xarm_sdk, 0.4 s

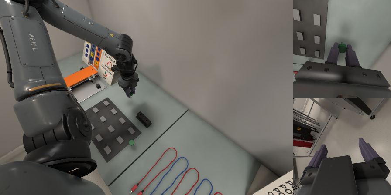R -416 -257 949, -78 -20 -59, 15 86 -49, 94. L 248 544 910, 0 0 -100, 89 45 0, 24. Base. Head 71 52. Camera 184 72 1461, 20 59 -78, 95 -32 0
right.set_servo_cartesian([-416.5, -256.9, 949.2, -140.3, -40.0, 142.1])
right.set_gripper_position(850)
left.set_servo_cartesian([247.6, 543.8, 910.5, -179.8, 0.2, 116.8])
left.set_gripper_position(220)
base.move(0.0, 0.0, 0.0)
head.move(71.5, 51.7)

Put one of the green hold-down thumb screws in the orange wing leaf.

right.set_servo_cartesian([-416.4, -256.8, 949.4, -140.3, -40.0, 142.1])
left.set_servo_cartesian([198.0, 627.5, 925.4, -179.7, -0.2, 123.9])
left.set_gripper_position(116)
base.move(-0.1, 0.0, 0.0)
